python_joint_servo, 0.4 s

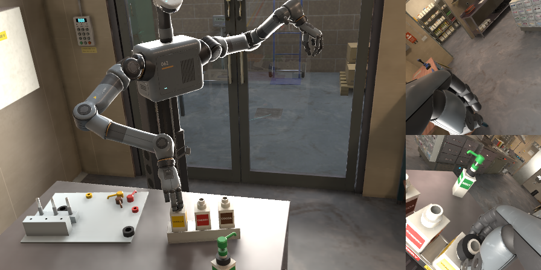R joints 25 67 -50 107 26 -64 82, 583 -330 1028, 0 2 -100, 90 -43 -1, 36, tips 16 20 123, 26 73 125, 6 71 124, -14 42 56. L joints -25 81 54 118 74 -91 37, 426 538 1379, 0 0 -100, -90 -44 0, 5, tips 17 -36 124, 24 -57 125, 6 -57 125, -13 -40 67. Torso joints 856. Base. Camera 1710 -928 1906, -76 49 -43, 57 82 -7
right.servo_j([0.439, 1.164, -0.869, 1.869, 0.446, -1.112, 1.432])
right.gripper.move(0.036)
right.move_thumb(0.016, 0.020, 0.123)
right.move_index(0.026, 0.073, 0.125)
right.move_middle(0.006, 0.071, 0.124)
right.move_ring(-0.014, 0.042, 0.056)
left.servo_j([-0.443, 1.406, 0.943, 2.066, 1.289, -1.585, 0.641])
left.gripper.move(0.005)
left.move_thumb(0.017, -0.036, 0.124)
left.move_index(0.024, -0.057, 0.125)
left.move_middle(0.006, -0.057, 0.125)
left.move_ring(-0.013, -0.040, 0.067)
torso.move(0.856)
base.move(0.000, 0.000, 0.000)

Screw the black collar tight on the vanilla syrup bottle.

right.servo_j([0.561, 0.854, -0.836, 1.662, 0.404, -1.739, 2.003])
right.gripper.move(0.021)
right.move_thumb(0.020, 0.047, 0.116)
right.move_index(0.025, 0.058, 0.121)
right.move_middle(0.006, 0.060, 0.120)
right.move_ring(-0.013, 0.042, 0.057)
left.servo_j([-0.441, 1.409, 0.945, 2.065, 1.291, -1.587, 0.641])
left.move_middle(0.006, -0.058, 0.125)
left.move_ring(-0.013, -0.041, 0.067)
torso.move(0.855)
